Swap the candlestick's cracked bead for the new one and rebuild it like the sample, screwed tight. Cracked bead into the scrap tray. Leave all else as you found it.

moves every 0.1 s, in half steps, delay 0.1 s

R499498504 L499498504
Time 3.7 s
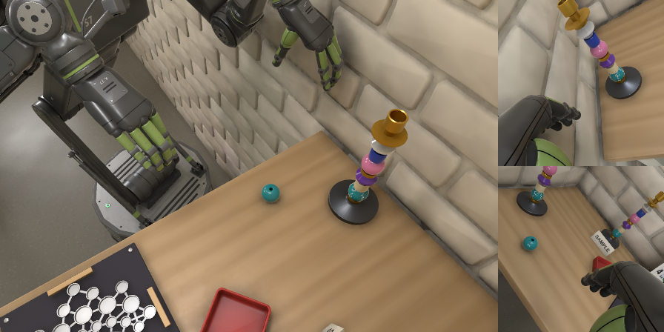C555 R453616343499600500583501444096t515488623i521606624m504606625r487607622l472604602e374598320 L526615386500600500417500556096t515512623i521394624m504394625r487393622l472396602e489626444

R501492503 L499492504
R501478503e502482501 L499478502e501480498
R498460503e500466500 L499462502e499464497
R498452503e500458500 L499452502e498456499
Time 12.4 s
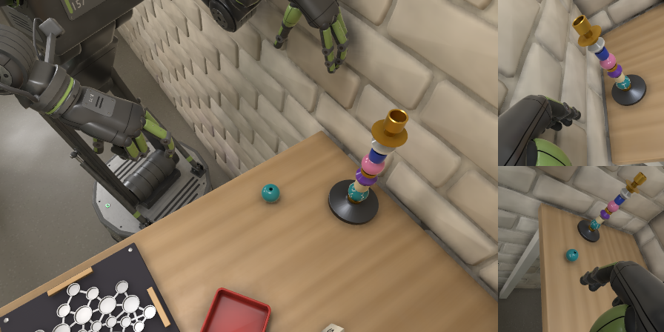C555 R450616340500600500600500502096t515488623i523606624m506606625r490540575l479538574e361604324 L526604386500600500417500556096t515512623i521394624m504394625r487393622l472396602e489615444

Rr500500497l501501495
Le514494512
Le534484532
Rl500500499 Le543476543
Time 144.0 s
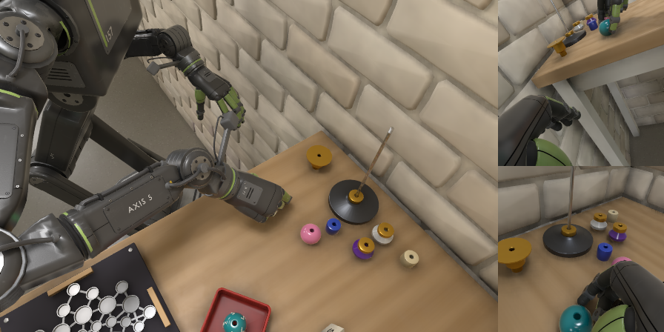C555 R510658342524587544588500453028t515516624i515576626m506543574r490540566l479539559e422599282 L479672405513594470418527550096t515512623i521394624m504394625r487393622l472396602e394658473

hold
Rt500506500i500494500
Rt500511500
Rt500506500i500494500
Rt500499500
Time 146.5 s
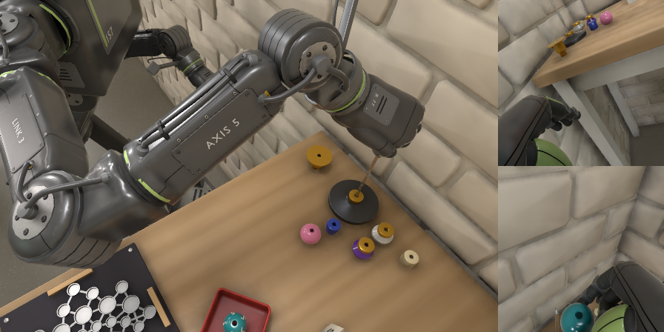C555 R547593333523587544589500454021t515522624i516570625m506545563r490543556l478542551e452584291 L479672405513594470418527550096t515512623i521394624m504394625r487393622l472396602e394658473

R506498499
hold
hold
hold
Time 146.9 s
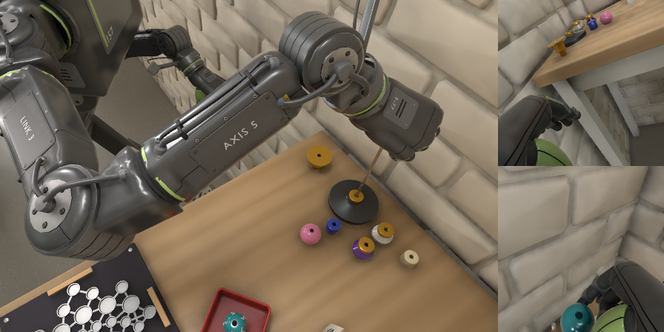C555 R551593332523587544588500453021t515522624i516570625m506545563r490543556l478542551e454584293 L479672405513594470418527550096t515512623i521394624m504394625r487393622l472396602e394658473

hold
R498498503
hold
R495496504
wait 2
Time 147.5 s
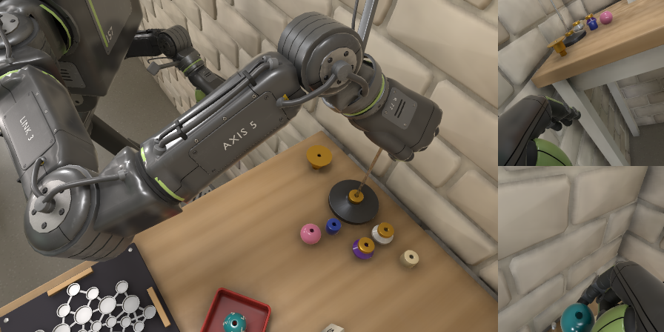C555 R551593332524587544588500453021t515522624i516570625m506545563r490543556l478542551e454584293 L479672405513594470418527550096t515512623i521394624m504394625r487393622l472396602e394658473

hold
R506496516
R513498531
R516502537
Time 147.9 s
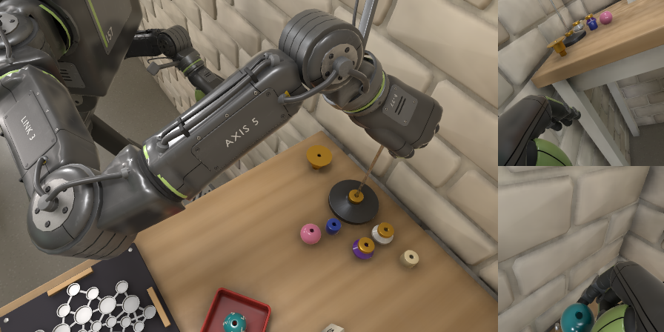C555 R552593334524587544588500453021t515522624i516570625m506545563r490543556l478542551e455584293 L479672405513594470418527551096t515512623i521394624m504394625r487393622l472396602e394658473

R515508532
R507508519
R500508507
R496506502
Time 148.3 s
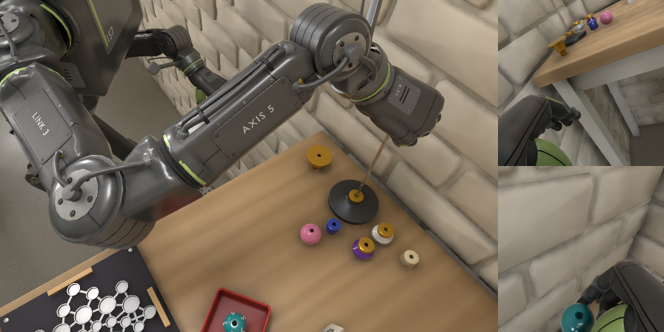C555 R555595339523587544588500453021t515522624i516570625m506545563r490543556l478542551e459584296 L479672405513594470418527550096t515512623i521394624m504394625r487393622l472396602e394658473

R497506501
R499508502t503512498i501489498
R498510503
R498512503
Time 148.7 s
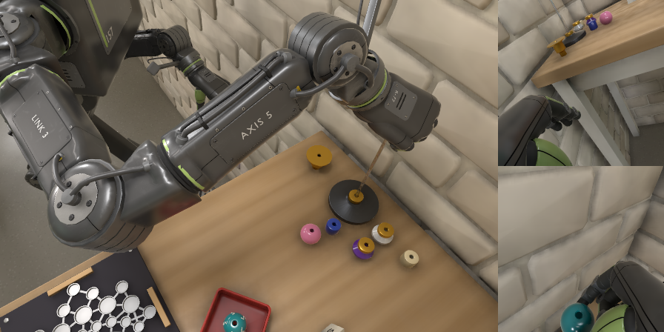C555 R554598339524587544588500453021t516522624i515570625m506545563r490543556l478542551e459586296 L479672405513594470418527550096t515512623i521394624m504394625r487393622l472396602e394658473

R498516503
R498526503
R498542503t500512497
R498566503
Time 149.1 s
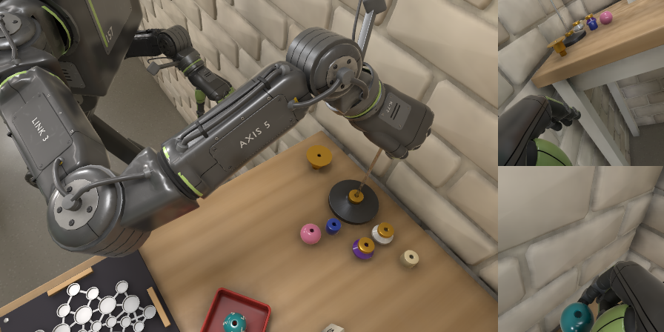C555 R554603339524587544588500453020t516522624i515570625m506545563r490543556l478542551e458588295 L479672405513594470418527550096t515512623i521394624m504394625r487393622l472396602e394658473

R499586502
R499596502
R498596503
R498596503e487534498
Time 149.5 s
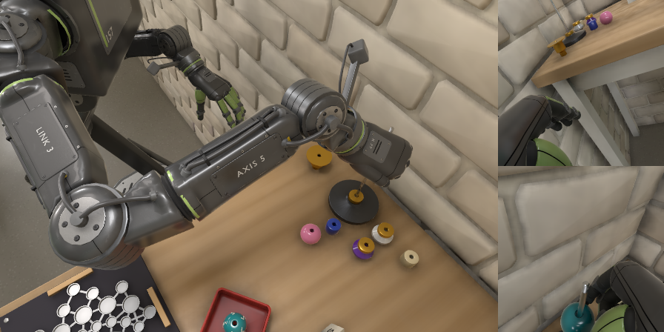C555 R554622339523587544588500453020t515523624i515570626m506545563r490543556l478542551e455595294 L479672405513594470418527550096t515512623i521394624m504394625r487393622l472396602e394658473

R497596501e490530501
R497592501
R498584503
R498558503t501507499i501492498
